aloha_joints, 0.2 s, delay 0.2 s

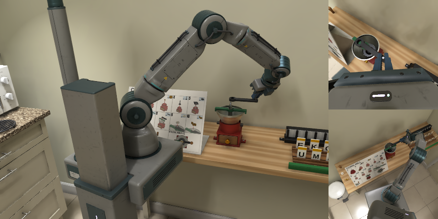R joints 53 40 9 87 40 62 64, 554 -306 252, 43 48 -76, 75 -66 1, 7. Torso joints 584. Base. Camera -681 -591 727, 78 49 -39, 51 -86 -6
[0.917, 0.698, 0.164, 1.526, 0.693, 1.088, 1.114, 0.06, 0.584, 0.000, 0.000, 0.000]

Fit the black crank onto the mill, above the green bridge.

[0.907, 0.707, 0.168, 1.513, 0.683, 1.095, 1.106, 0.00, 0.584, 0.000, 0.000, 0.000]
